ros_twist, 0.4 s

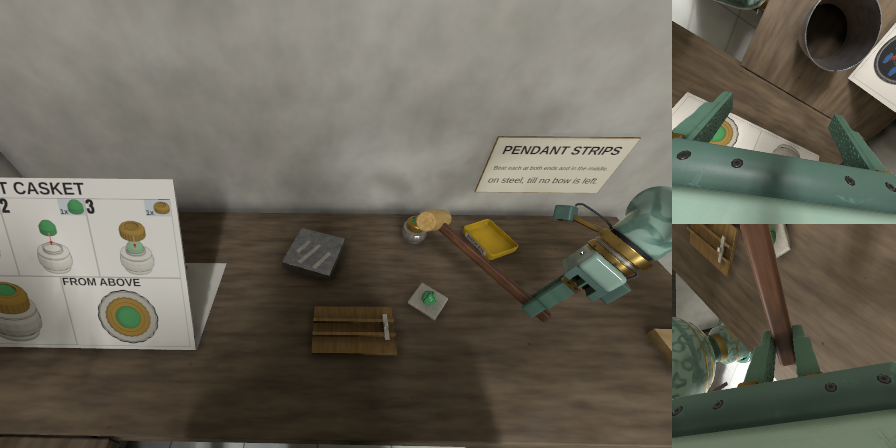R 317 -397 96, 1 57 -82, 44 -74 -51, 20. L 314 380 203, 1 0 -100, -5 100 0, 110. Base. Head -15 45. Camera 162 -21 532, 68 -18 -71, -26 -97 0

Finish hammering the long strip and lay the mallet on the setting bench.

right_twist: {linear: {x: -0.084, y: -0.268, z: -0.016}, angular: {x: -0.54, y: -0.17, z: 0.80}}
right_gripper: {position: 0.000}
left_twist: {linear: {x: 0.000, y: 0.000, z: 0.000}, angular: {x: 0.00, y: 0.00, z: 0.00}}
left_gripper: {position: 0.110}
cmd_vel: {linear: {x: 0.000, y: 0.000}, angular: {z: 0.000}}
head: {pan: 0.00, tilt: 0.00}
